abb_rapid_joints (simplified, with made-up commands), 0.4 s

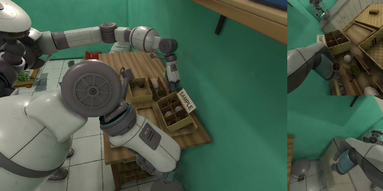R joints 144 70 -79 96 -111 95 -129, 756 -525 274, 0 0 -100, 86 -50 0, 4, tips 21 40 153, 24 76 154, 9 54 93. L joints 131 25 -88 66 109 -61 -44, 940 8 75, 17 4 -99, -20 98 0, 17, tips 21 -32 153, 23 -85 155, 9 -54 84. Torso joints 278. Base. Camera 707 -678 649, 7 74 -67, 100 -5 6
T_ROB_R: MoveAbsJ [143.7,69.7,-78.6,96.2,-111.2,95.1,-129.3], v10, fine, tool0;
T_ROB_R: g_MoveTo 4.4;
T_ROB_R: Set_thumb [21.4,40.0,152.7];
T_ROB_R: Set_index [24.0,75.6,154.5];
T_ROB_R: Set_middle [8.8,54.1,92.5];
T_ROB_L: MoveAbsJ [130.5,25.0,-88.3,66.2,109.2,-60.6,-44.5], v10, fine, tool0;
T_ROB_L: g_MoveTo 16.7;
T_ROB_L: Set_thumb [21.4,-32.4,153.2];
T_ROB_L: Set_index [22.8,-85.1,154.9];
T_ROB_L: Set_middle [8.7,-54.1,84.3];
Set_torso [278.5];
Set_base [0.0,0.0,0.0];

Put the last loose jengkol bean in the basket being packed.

T_ROB_R: MoveAbsJ [143.7,69.7,-78.7,96.2,-111.2,95.0,-129.2], v10, fine, tool0;
T_ROB_R: Set_thumb [21.6,40.0,152.7];
T_ROB_R: Set_index [24.0,75.7,154.5];
T_ROB_R: Set_middle [8.8,54.1,92.6];
T_ROB_L: MoveAbsJ [138.3,32.0,-94.8,84.6,99.6,-55.1,-15.8], v200, fine, tool0;
T_ROB_L: g_MoveTo 1.8;
T_ROB_L: Set_thumb [22.1,-37.1,152.4];
T_ROB_L: Set_index [23.4,-80.3,154.0];
T_ROB_L: Set_middle [8.7,-54.6,83.7];
